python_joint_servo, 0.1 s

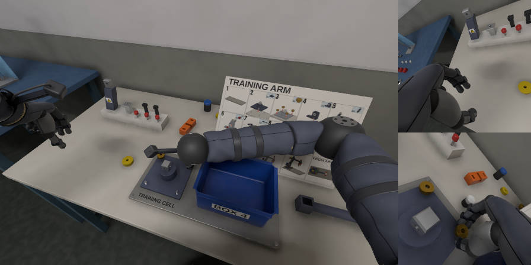R joints 82 14 -96 110 43 -87 94, 476 51 41, 0 1 -100, 100 9 0, 20, tips 15 29 124, 24 63 125, 7 64 125, -10 44 56, -22 42 50. L joints 128 87 -110 132 69 -88 68, 430 380 203, 1 0 -100, -91 -42 0, 38, tips 15 -20 124, 24 -73 125, 6 -73 125, -10 -40 66, -22 -39 60. Torso joints 569. Base. Head 2 44. Camera 132 3 524, 72 3 -70, 4 -100 0
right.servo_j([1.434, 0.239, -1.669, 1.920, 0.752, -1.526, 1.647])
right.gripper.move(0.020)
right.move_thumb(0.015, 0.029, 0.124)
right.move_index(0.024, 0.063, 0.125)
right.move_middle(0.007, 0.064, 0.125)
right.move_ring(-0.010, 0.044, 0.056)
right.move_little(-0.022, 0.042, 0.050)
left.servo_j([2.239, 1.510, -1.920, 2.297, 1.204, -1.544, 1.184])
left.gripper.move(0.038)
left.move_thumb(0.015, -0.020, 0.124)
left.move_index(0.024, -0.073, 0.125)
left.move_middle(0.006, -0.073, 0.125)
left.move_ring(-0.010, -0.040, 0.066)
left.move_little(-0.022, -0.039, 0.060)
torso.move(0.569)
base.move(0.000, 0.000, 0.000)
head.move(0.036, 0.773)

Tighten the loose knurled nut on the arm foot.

right.servo_j([1.425, 0.178, -1.661, 1.873, 0.767, -1.655, 1.792])
right.gripper.move(0.005)
right.move_thumb(0.017, 0.045, 0.119)
right.move_index(0.022, 0.054, 0.123)
right.move_middle(0.006, 0.058, 0.123)
right.move_ring(-0.010, 0.044, 0.055)
left.servo_j([2.238, 1.508, -1.921, 2.297, 1.204, -1.543, 1.186])
left.move_index(0.024, -0.072, 0.125)
left.move_middle(0.006, -0.074, 0.125)
left.move_little(-0.021, -0.039, 0.059)
